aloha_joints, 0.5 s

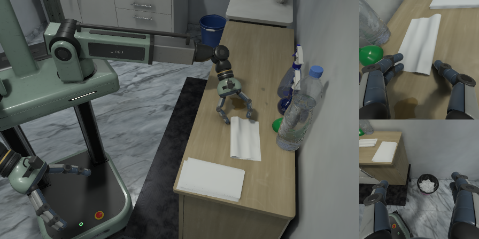R joints -3 98 16 40 -62 35, 610 1 1101, 53 60 -60, 76 -65 3, 126, tips 0 -75 146, 12 74 147, -12 74 147. L joints 62 82 130 51 -72 -17, 487 621 957, 76 -13 -64, -40 -87 -29, 63, tips 0 40 145, 12 -40 147, -12 -40 146. Torso joints 677. Camera 1062 33 1749, -60 36 -71, 50 86 1
[1.091, 1.436, 0.130, 0.887, -1.250, -0.297, 0.50, 0.000, 0.040, 0.145, 0.012, -0.040, 0.147, -0.012, -0.040, 0.146, -0.057, 1.711, 0.016, 0.698, -1.078, 0.615, 1.00, 0.000, -0.075, 0.146, 0.012, 0.074, 0.147, -0.012, 0.074, 0.147, 0.677]

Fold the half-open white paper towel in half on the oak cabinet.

[1.069, 1.484, 0.105, 0.874, -1.177, -0.139, 0.97, 0.000, 0.071, 0.146, 0.012, -0.067, 0.147, -0.012, -0.069, 0.146, -0.057, 1.711, 0.017, 0.698, -1.078, 0.615, 1.00, 0.000, -0.075, 0.146, 0.012, 0.074, 0.147, -0.012, 0.074, 0.147, 0.677]
